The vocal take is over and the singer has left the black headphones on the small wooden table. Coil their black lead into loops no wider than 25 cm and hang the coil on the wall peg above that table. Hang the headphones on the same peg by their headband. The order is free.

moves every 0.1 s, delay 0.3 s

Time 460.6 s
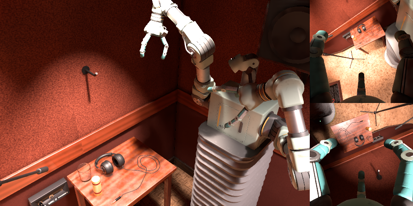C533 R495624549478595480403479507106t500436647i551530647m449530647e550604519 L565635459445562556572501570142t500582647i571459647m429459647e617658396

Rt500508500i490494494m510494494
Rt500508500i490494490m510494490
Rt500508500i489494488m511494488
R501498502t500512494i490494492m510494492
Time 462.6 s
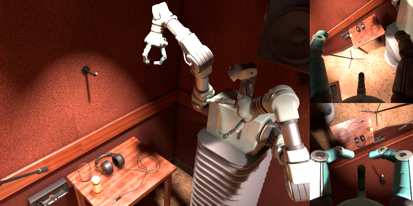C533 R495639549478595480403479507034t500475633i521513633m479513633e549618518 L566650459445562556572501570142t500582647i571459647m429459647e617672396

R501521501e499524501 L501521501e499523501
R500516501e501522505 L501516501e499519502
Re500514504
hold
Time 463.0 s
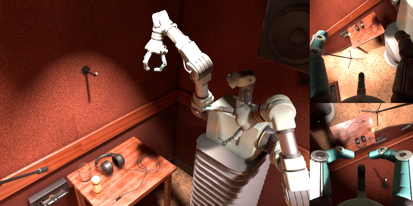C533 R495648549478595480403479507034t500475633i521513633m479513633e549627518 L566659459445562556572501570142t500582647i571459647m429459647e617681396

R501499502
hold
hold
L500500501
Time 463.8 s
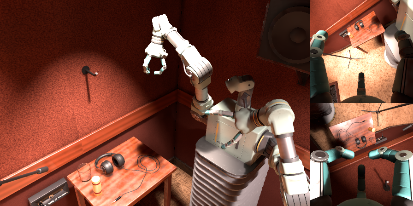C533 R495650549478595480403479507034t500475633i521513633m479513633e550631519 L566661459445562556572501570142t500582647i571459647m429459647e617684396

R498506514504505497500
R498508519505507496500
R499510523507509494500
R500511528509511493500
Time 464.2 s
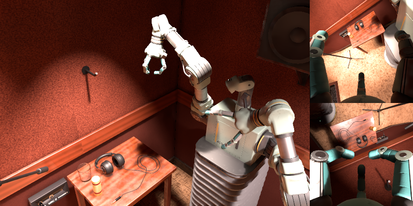C533 R495651552479596483402481510034t500475633i521513633m479513633e548631519 L566661459445562556572501570142t500582647i571459647m429459647e617684396

R501512532510513491500
R504511535512515490500
R507511538514517489500
R511509539516518488500
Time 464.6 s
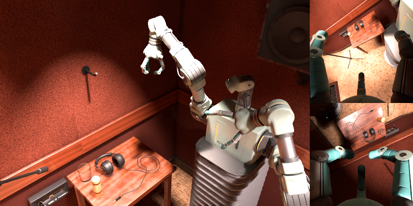C533 R494656561486599495403487521034t500475633i521513633m479513633e540633519 L566661459445562556572501570142t500582647i571459647m429459647e617684396

R515507540518519486500
R520502540520521484500e458525496
R525497537522523483500e455530497
R530491533524525482500e454534498
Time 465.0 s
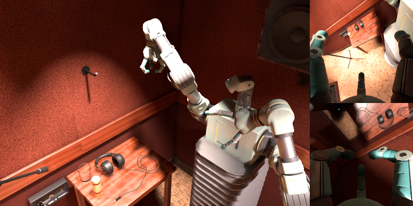C533 R498659576503599515409496541034t500475633i521513633m479513633e528639518 L566661459445562556572501570142t500582647i571459647m429459647e617684396

R534485526526526481500e455537499
R537478517528527480500e455541501
R538470505529528479500e455545503
R538464491531529477500e455549505
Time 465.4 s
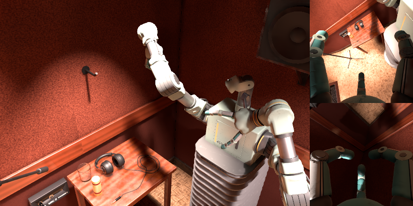C533 R509657589533587538425499567034t500475633i521513633m479513633e512650518 L566661459445562556572501570142t500582647i571459647m429459647e617684396

R535459476533530477500e457553508
R529457459535531476500e459557511
R522458440536532476500e462559515
R512462422537534477500e466561519
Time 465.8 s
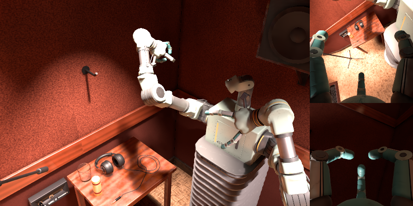C533 R524643587569555547452486587034t500475633i521513633m479513633e496667520 L566661460445562556572501570142t500582647i571459647m429459647e617684396

R504474409537535479500e469560525
R499491405535536485500e473554533
R503512413529535497500e478539542
R509530431523532511500e484518547
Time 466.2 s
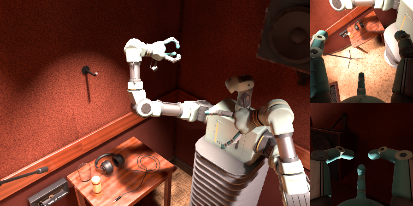C533 R530628560596512527481454587034t500475633i521513633m479513633e483688527 L566661459445562556572501570142t500582647i571459647m429459647e617684396

R511537450516527521500e490498546
R504532459511520523500e496485537
R493523460508515520500e500479527
R482517456506511515500e503478518
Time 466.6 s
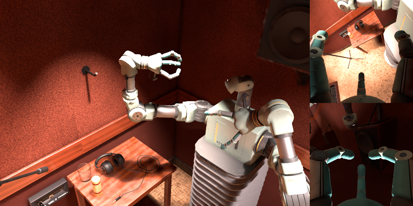C533 R531637530598514490517429568034t500475633i521513633m479513633e477697542 L566661460445562556572501570142t500582647i571459647m429459647e617684396

R474515456506510512500e504479514
R470516460506510510500e504481513
R467518466507510509500e504483513
R463525470509512507500e502488512
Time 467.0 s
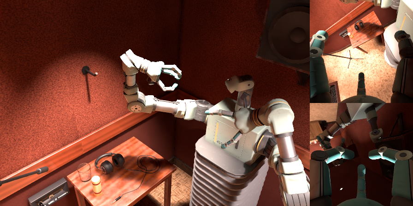C533 R525645514590536477543429556034t500475633i521513633m479513633e477689550 L566661459445562556572501570142t500582647i571459647m429459647e617684396

R454541468515517505500e500498513
R438574458527528503500
R428609452540539501500
R429624458545544501500
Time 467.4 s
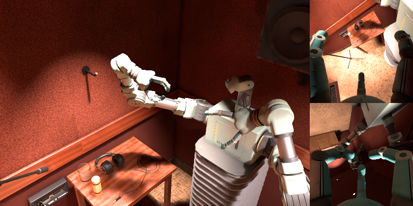C533 R510655501583547469556427540034t500475633i521513633m479513633e478685555 L566661460445562556572501570142t500582647i571459647m429459647e617684396

R440619472542543502500e492542504
R451606484537540504500
R459596493533537505500
R464590500529535506500
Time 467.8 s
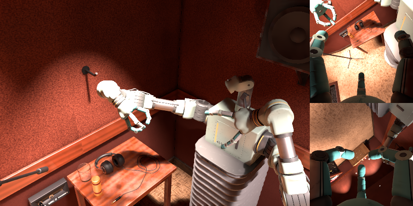C533 R483698486564566461559425469034t500475633i521513633m479513633e475698559 L565661459445563556572501570142t500582647i571459647m429459647e617684396

R466585506526533507500
R468580511524531508500
R472574514522528508500
R475568517520526508500
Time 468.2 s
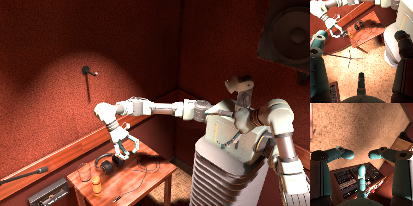C533 R468733485543584467536450421034t500475633i521513633m479513633e474710562 L566661460445562556572501570142t500582647i571459647m429459647e617684396

R479562519517524508500
R481556520515522509500
R484550520513519509500
R486544519512517508500
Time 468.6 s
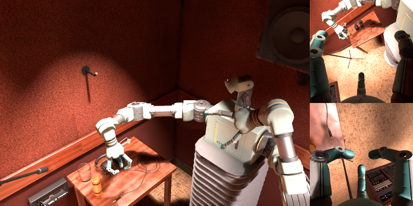C533 R458757490527594478512474404034t500475633i521513633m479513633e474717564 L566661460445563556572501570142t500582647i571459647m429459647e617684396

R489539518510515508500
R491534517509513507500
R493529516507511507500
R494524514506509506500
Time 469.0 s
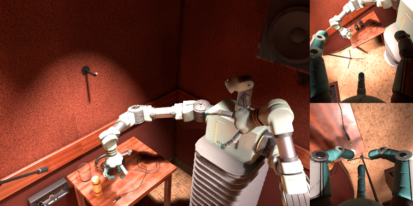C533 R451778499511599490488492401034t500475633i521513633m479513633e476725568 L566661460445562556572501570142t500582647i571459647m429459647e617684396

R495519512504508505500
R497514509503506504500
R498509507502504503500
R500505504502502502500
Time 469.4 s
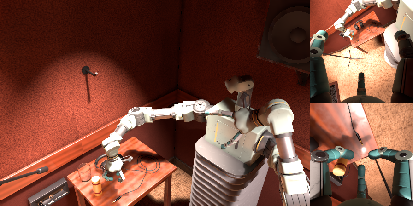C533 R447789504503600498476499403034t500475633i521513633m479513633e476729570 L566661460445562556572501570142t500582647i571459647m429459647e617684396

R501502502
hold
hold
hold
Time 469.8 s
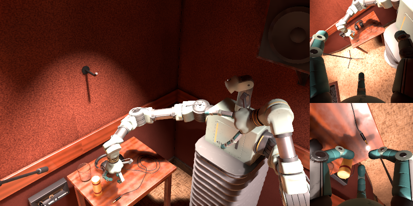C533 R447792506500600500472500404034t500475633i521513633m479513633e477731570 L566661460445562556572501570142t500582647i571459647m429459647e617684396

hold
hold
R502497500
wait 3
R502508501
R502519501
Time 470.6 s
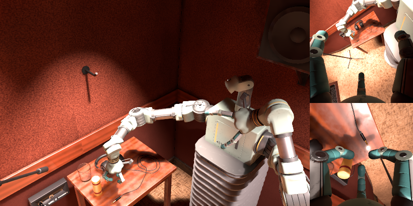C533 R447792506500600500472500404034t500475633i521513633m479513633e477731570 L566661460445562556572501570142t500582647i571459647m429459647e617684396

R502533500500501501500
R501542500
R502548500
R501547501
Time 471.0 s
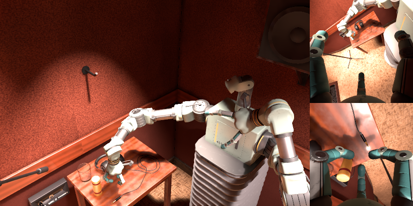C533 R447798506500600500472500404034t500475633i521513633m479513633e477734570 L566661460445562556572501570142t500582647i571459647m429459647e617684396

R502538501
R502526500
R502513500
hold
